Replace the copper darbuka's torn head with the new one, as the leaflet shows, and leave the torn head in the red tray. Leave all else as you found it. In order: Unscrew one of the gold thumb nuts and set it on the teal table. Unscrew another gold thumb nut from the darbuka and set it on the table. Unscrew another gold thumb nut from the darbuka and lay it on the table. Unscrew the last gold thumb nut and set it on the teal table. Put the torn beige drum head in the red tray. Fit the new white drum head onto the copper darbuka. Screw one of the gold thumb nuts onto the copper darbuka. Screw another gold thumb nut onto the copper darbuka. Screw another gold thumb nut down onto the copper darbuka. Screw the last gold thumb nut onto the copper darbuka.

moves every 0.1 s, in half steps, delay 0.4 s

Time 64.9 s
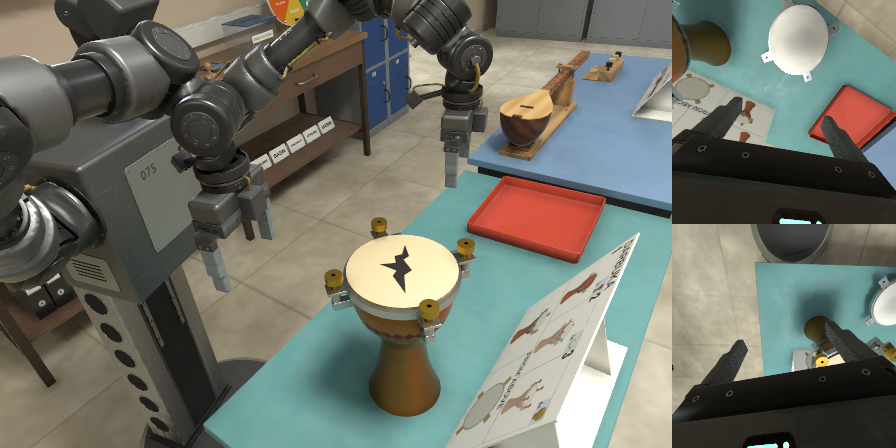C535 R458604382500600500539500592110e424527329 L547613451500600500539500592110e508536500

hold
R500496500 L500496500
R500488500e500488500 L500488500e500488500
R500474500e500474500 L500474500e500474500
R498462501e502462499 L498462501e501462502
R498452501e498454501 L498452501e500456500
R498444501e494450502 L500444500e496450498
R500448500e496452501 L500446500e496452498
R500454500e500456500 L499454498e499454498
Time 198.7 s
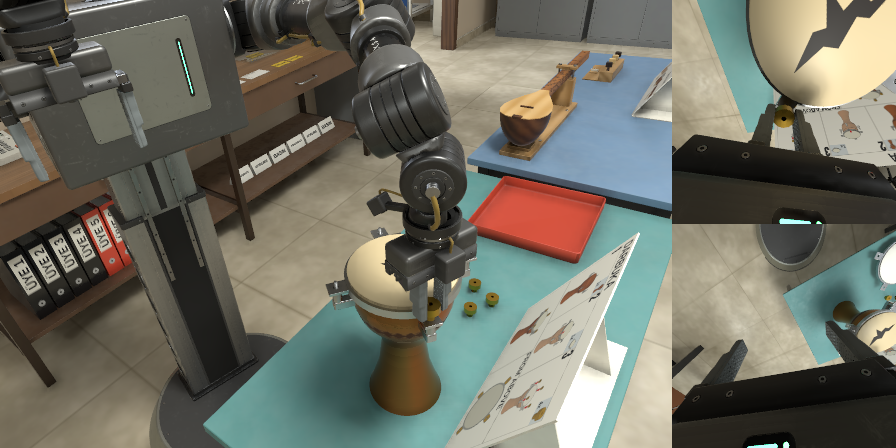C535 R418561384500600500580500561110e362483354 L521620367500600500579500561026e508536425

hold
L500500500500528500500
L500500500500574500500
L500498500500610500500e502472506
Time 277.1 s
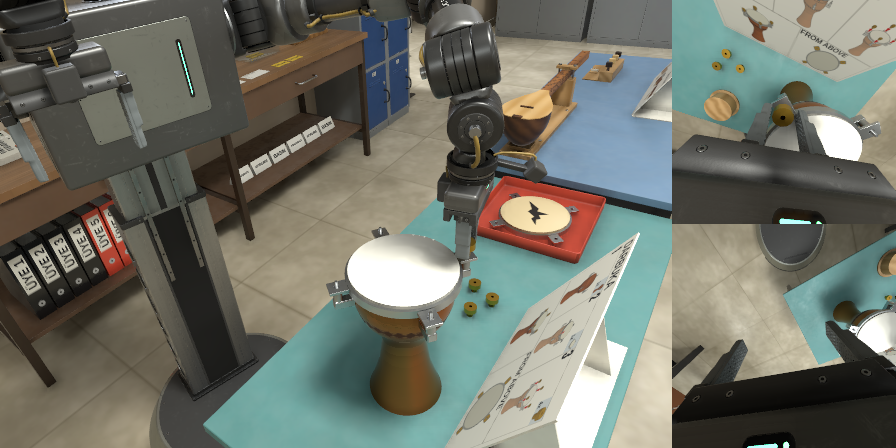C535 R417561384500600500580500560110e362484354 L540620399500600500465500406035e536531457

L500498500500374500500e499498498
L498500501500374500500e500498500
L498500501500374500500e500500500
L500500500500374500500e500502500
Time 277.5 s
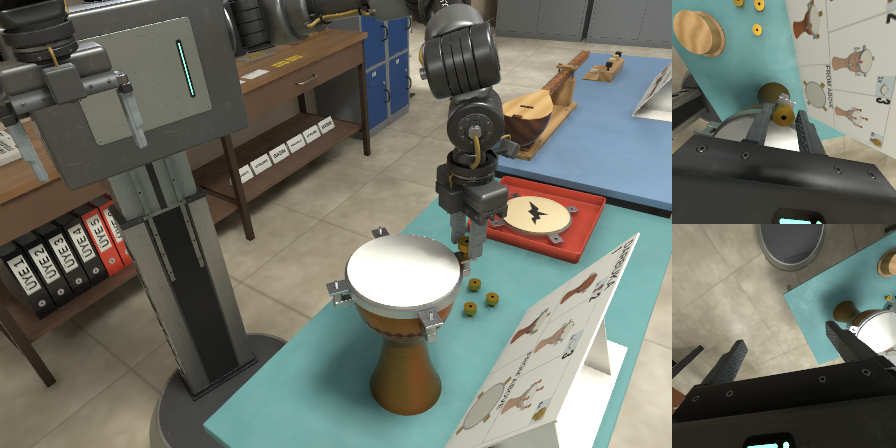C535 R418561384500600500580500560110e362484354 L540620399500600500541500409035e536531457

L500500500500372500500e500502500
L500500500500372500500e500500500
L500500500500382500500e500500500
L500500500500424500500
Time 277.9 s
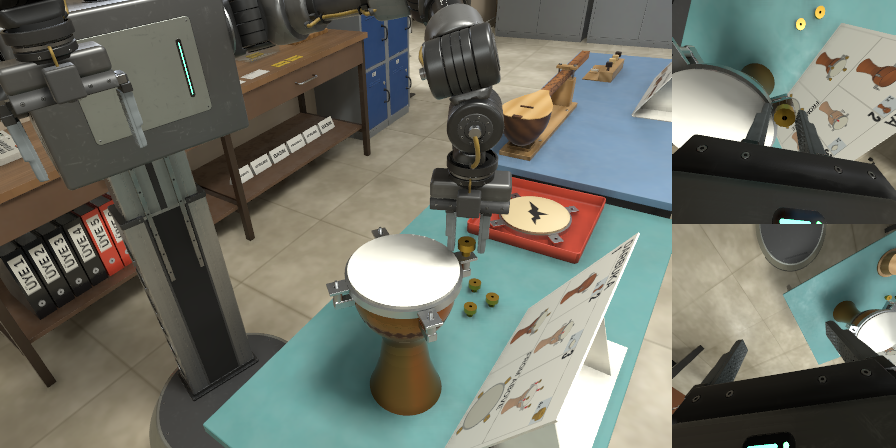C535 R418561384500600500580500560110e362484354 L540620399500600500599500484035e536531457

L498500501500468500500
hold
hold
hold
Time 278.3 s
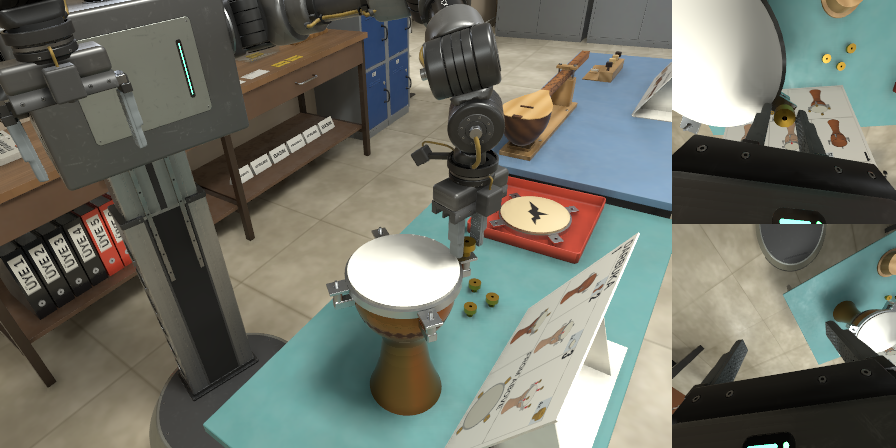C535 R418561384500600500580500560110e362484354 L540620399500600500582500558035e535531457

L500498500500502500486
hold
hold
L499500498
L499500498500526500500
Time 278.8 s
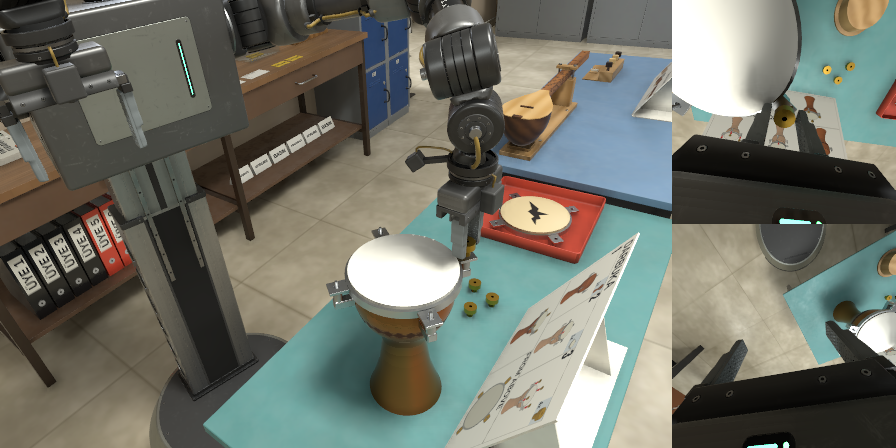C535 R418561384500600500580500560110e362484354 L540620400500600500566500576035e536531457

L499500498500574500500
L499500498500610500500e493476498
L499500498500622500500
L499500498500626500500
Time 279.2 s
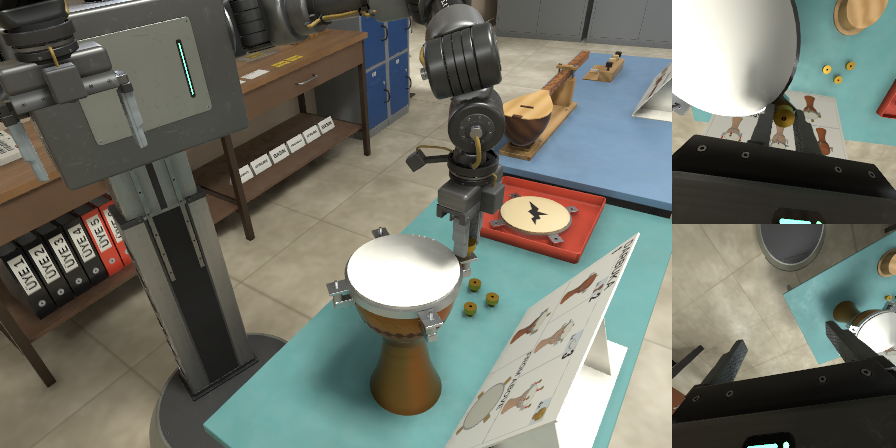C535 R418561384500600500580500560110e362484354 L540620400500600501566500575027e536531457

L499500498500626500500
L499500498500626500500e499498498
L497500500500626500500
L497500500500626500500e501502502
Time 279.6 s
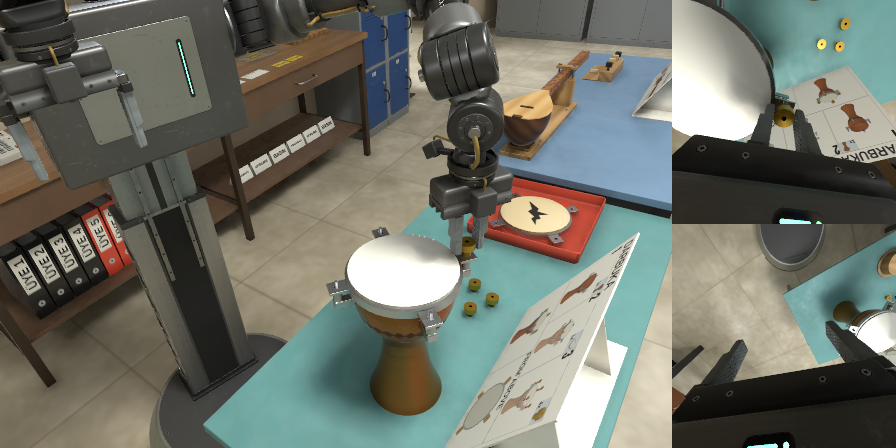C535 R418561384500600500580500560110e362484354 L540620400500600500598500520027e534528456

L497500500500628500500
L497500500500626500500e501502502
L497500500500626500500e502506499
L497500500500626500500
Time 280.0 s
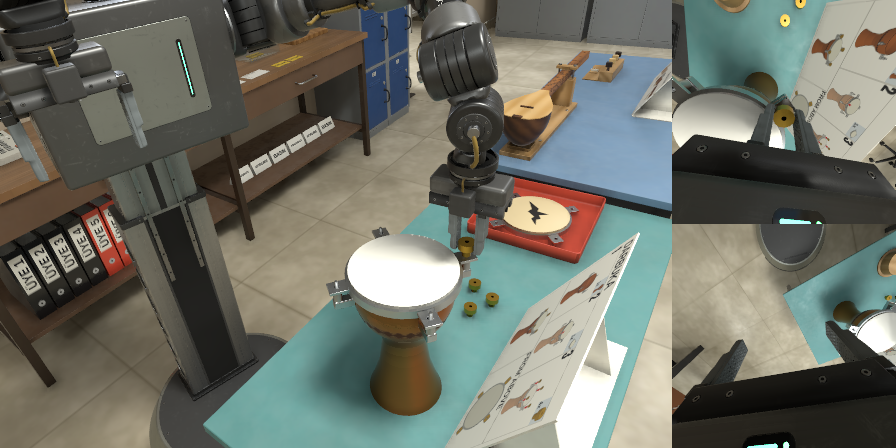C535 R418561384500600500580500560110e362484354 L540620399500600500578500437027e534526456

L498500501500626500500e501500502
L497500500500626500500
L497500500500626500500e503508500
L497500500500626500500e503508500
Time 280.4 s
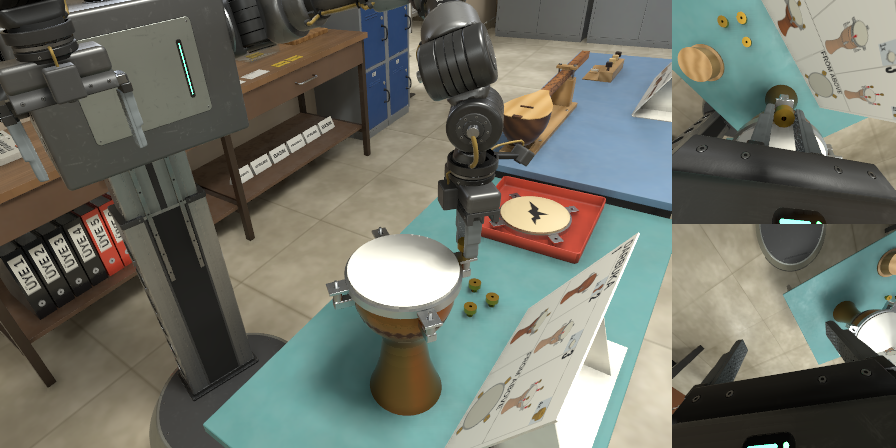C535 R418561384500600500580500560110e362484354 L540620399500600500500500400027e534526456

L498500501500626500500e503508500
L498500501500628500500e501502502
L497500500500626500500
L497500500500626500500e500500500
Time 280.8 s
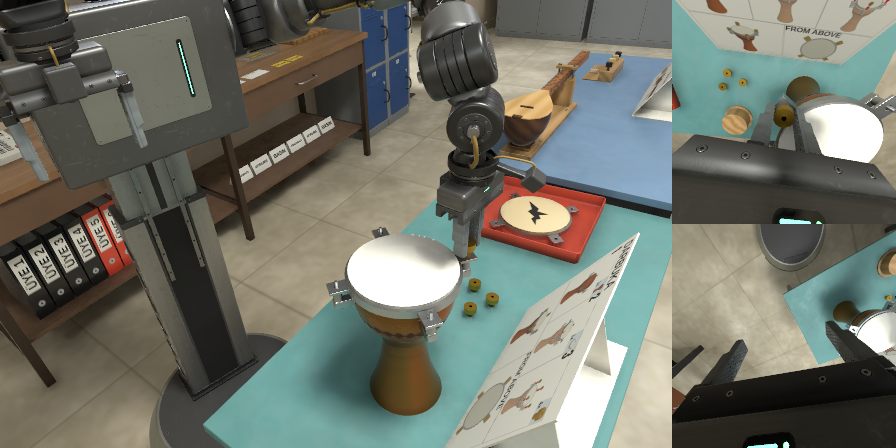C535 R418561384500600500580500560110e362484354 L540620399500600500430500428027e534525456

L497500500500626500500e500502500
L500500500500626500500e501502502
L500500500500624500500
L500500500500600500510
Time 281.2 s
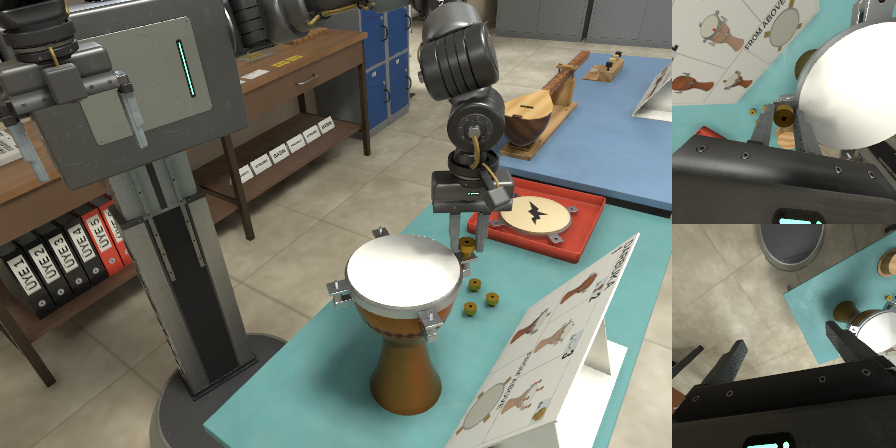C535 R418561384500600500580500560110e362484354 L540620399500600500402500520027e534526456

L499500498500554500508
hold
hold
L501500502500474500500
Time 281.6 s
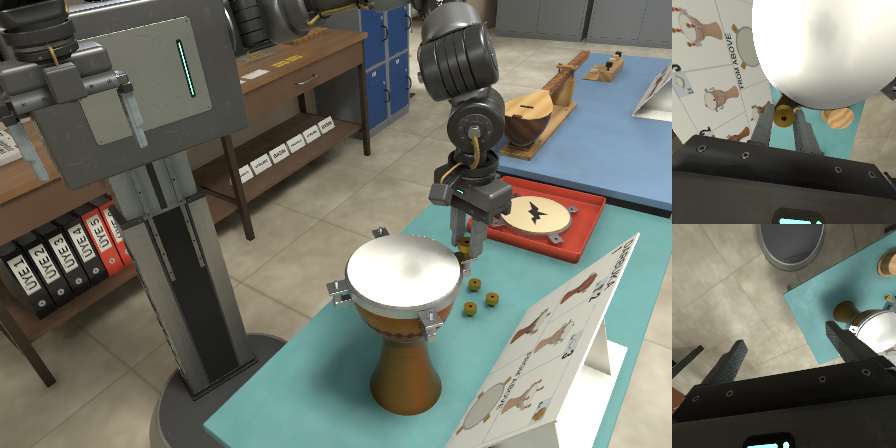C535 R418561384500600500580500560110e362484354 L540620399499600500443500582027e534525456

L500500503500426500500
L500500503500388500500
L500500500499374498500
L500500500500374500500
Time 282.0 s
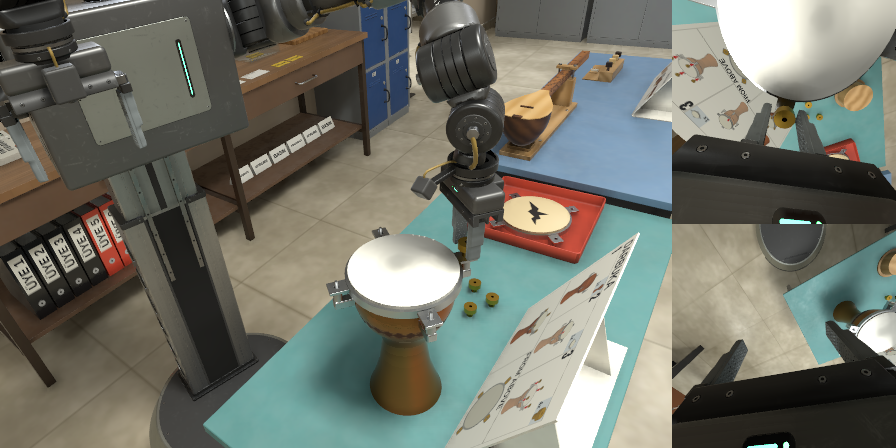C535 R417561384500600500580500560110e362484354 L540620399499600500475500597035e533524455

L500500500500374500500
L500500500500374500500e503510500
L500500500500374500500
L500498500500374500500e499498498
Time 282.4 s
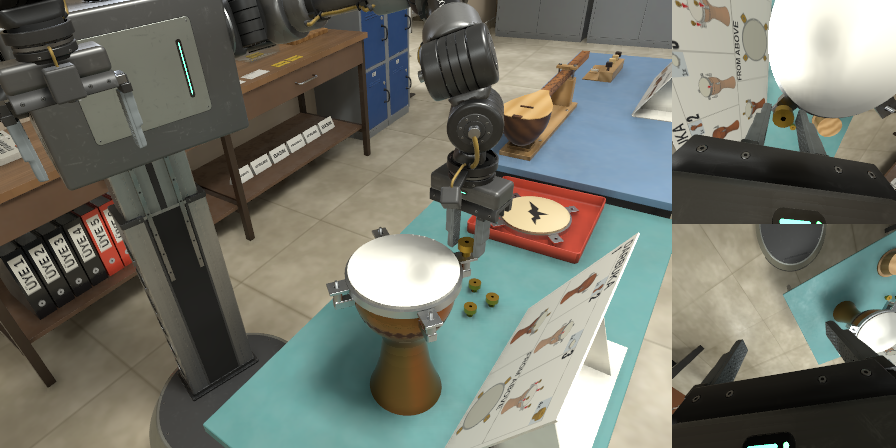C535 R417561384500600500580500560110e362484354 L540620399499600500428500570035e535528457

L500500500500374500500e500502500
L500498500500374500500e497490500
L498500501500374500500
L500500500500374500500e499498498
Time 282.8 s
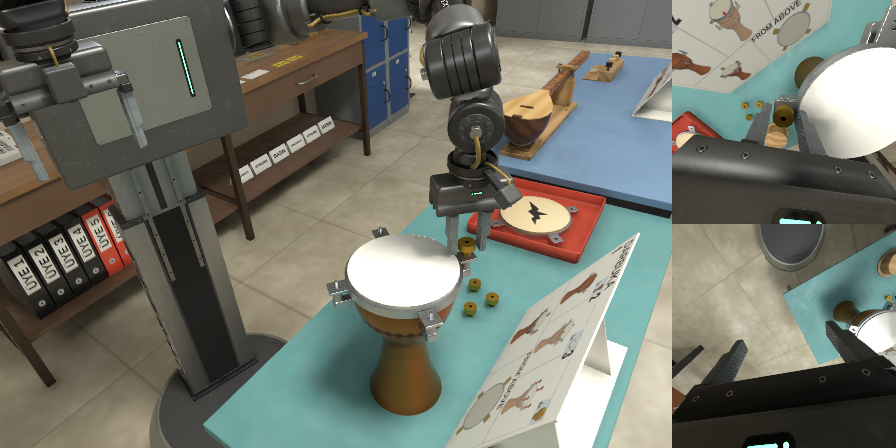C535 R418561384500600500580500560110e362484354 L540620399500600500401500489035e536531457

L500500500500374500500e499498498
L500500500500374500500e499496498
L498500501500374500500e501502502
L500500500500372500500e499500498
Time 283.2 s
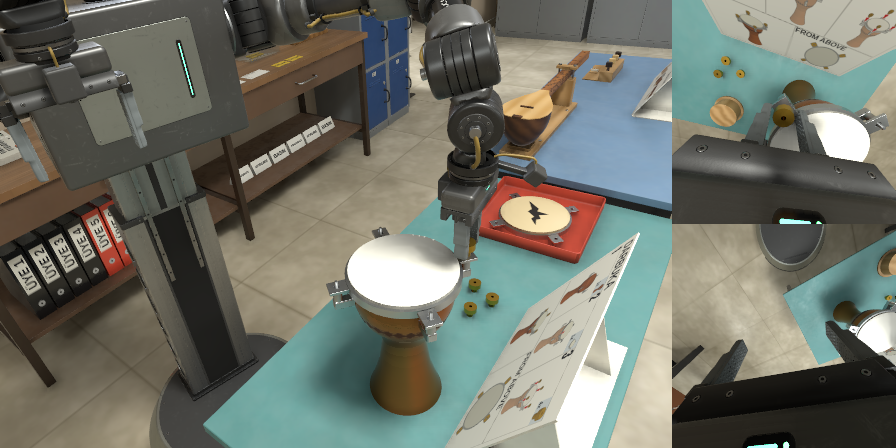C535 R417561384500600500580500560110e362484354 L540620399500600500455500411035e536531457

L500500500500372500500e498498497
L500500500500374500500e499500498
L500500500500374500500e499498498
L500500500500374500500
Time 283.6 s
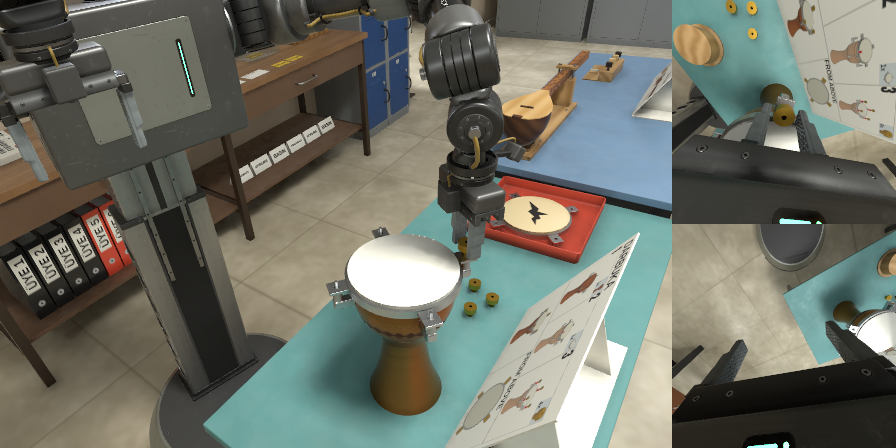C535 R417561384500600500580500560110e362484354 L540620399500600500540500408035e536531457

L500498500500374500500e500500500
L498500501500374500500e501502502
L500498500500374500500e499498498
L498500501500400500500e500502500
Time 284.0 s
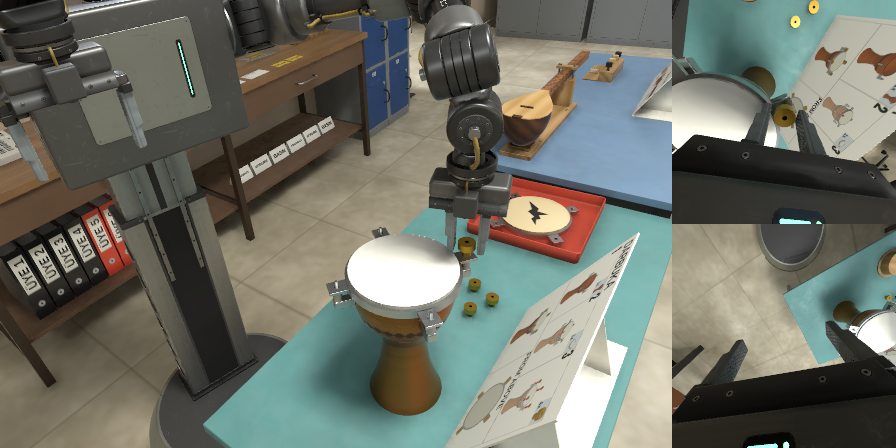C535 R417561384500600500580500560110e362484354 L540620399500600500597500474035e536531457

L500500500498448501500
hold
L500500500500498500500
hold
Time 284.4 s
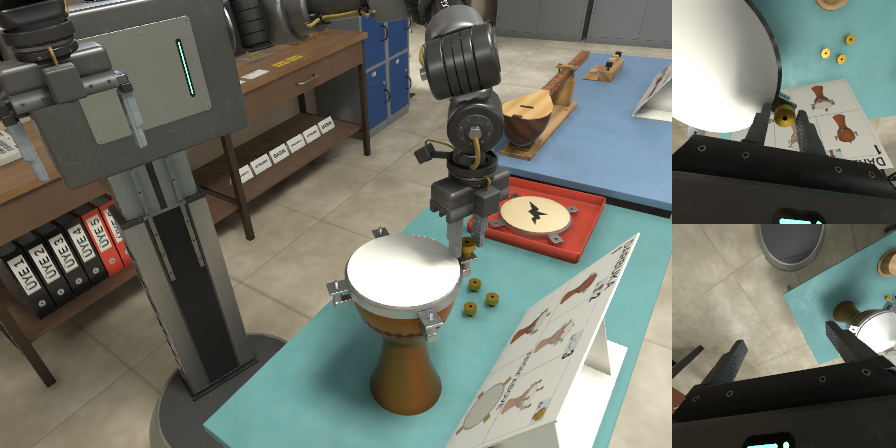C535 R418561384500600500580500560110e362484354 L540620399500600501581500558035e536531457

hold
L500500500500502500485
hold
hold
